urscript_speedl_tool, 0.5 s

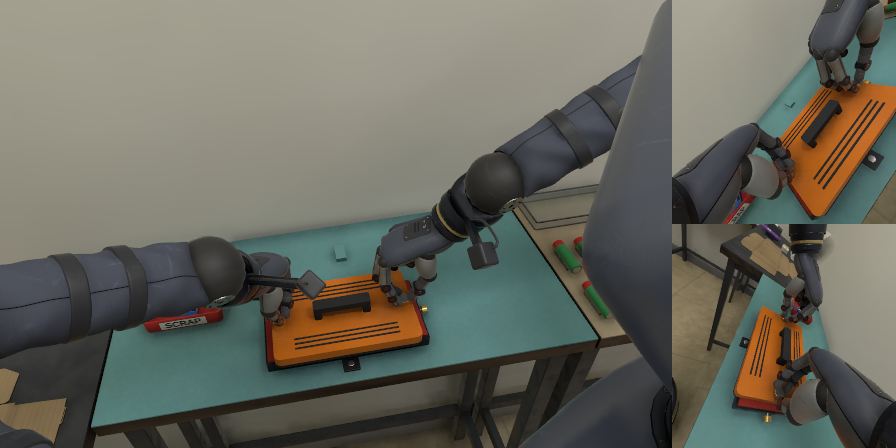R 65 557 483, 0 100 0, -99 0 15, 6, tips 13 36 123, 25 56 125, 5 58 125, -10 41 57, -22 41 51. L -118 554 456, 0 100 1, -20 1 -98, 0, tips 16 -40 123, 23 -51 124, 6 -58 126, -10 -41 58, -21 -41 52. Base. Camera 608, -4 65 76, 100 6 0

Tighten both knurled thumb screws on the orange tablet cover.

speedl(in_tool([-0.002, 0.001, -0.001, -0.01, 0.00, 0.84]), a=5) # right
rq_move(255) # right
set_thumb([-0.003, -0.021, 0.012]) # right
set_index([0.001, 0.010, 0.006]) # right
set_middle([0.002, 0.007, 0.004]) # right
set_ring([0.001, 0.003, 0.001]) # right
set_little([0.000, 0.002, 0.002]) # right
speedl(in_tool([-0.002, -0.002, 0.000, 0.00, -0.01, 0.84]), a=5) # left
rq_move(255) # left
set_thumb([0.000, 0.000, 0.000]) # left
set_index([0.000, 0.000, 0.000]) # left
set_middle([0.000, 0.000, 0.000]) # left
set_ring([-0.001, -0.005, -0.005]) # left
set_little([0.000, 0.000, 0.000]) # left
set_base([0.000, 0.000, 0.000])
